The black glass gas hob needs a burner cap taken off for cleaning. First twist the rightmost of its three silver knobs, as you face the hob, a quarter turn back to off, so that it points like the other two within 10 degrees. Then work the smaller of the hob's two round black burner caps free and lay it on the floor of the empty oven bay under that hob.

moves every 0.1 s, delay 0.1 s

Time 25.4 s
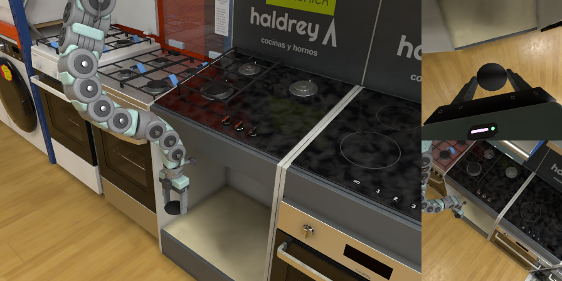C532 R469744524500600500574500433079e430640500

R500520500e500521500
R500521501e500521500
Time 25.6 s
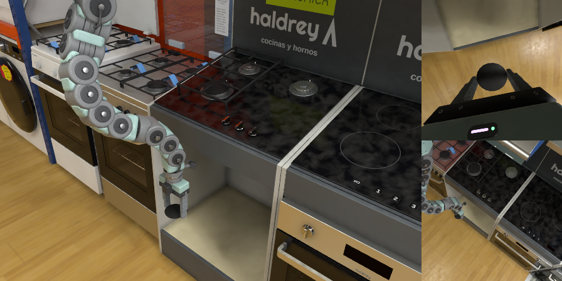C532 R469750524500600500574500433079e430644501

R500520500e500521500
R501521499e500521500
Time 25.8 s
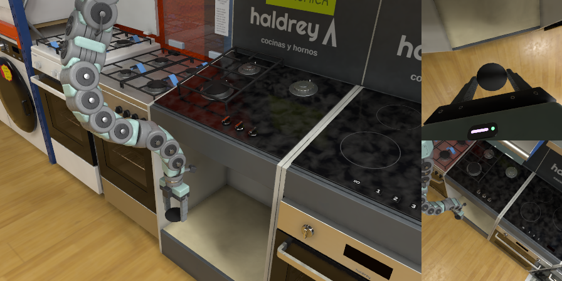C532 R469753524500600500574500433079e430649501

R500521500e500521500
R500520500e500521500
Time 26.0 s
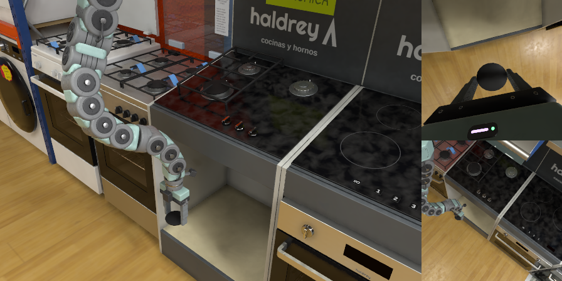C532 R469758524500600501574500433079e430653501

R500519500e500520500
R500519500e500520500
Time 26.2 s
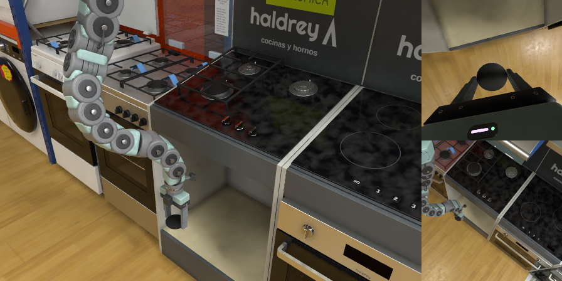C532 R469762524500600500574500433079e430657501

R500520500e500520500
R500520500e500520500
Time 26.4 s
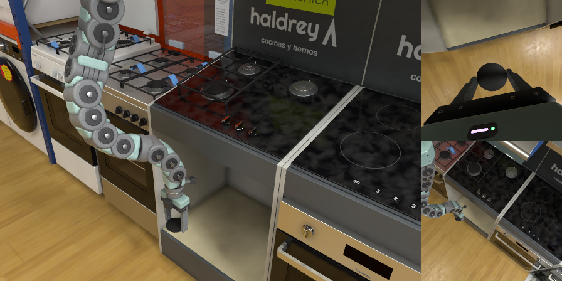C532 R469767524500600500574500433079e430662501

R500520500e500520500
R500520500e500520500
